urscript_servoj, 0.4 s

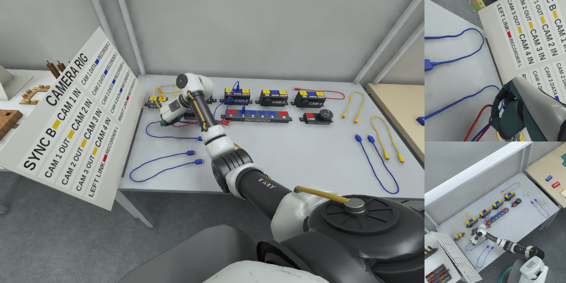R joints 44 5 70 45 -90 -92, 628 -154 824, 37 6 -93, -2 100 6, 0, tips 17 40 107, 19 52 108, 7 45 64, -10 42 56, -22 42 52. Torso joints 311. Base. Head -29 50. Camera 90 -40 1403, 52 -31 -80, -48 -88 3
servoj([0.7651, 0.0868, 1.2175, 0.7884, -1.5645, -1.6133])
rq_move(255)
set_thumb([0.017, 0.040, 0.107])
set_index([0.019, 0.052, 0.108])
set_middle([0.007, 0.045, 0.064])
set_ring([-0.010, 0.042, 0.056])
set_little([-0.022, 0.042, 0.052])
set_torso([0.311])
set_base([0.000, 0.000, 0.0000])
set_head([-0.4993, 0.8669])

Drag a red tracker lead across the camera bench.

servoj([0.8485, 0.1685, 1.3293, 0.9925, -1.7335, -1.2854])
set_thumb([0.019, 0.048, 0.102])
set_index([0.020, 0.045, 0.104])
set_middle([0.007, 0.045, 0.063])
set_ring([-0.010, 0.042, 0.057])
set_little([-0.022, 0.042, 0.051])
set_base([0.000, 0.000, -0.0003])
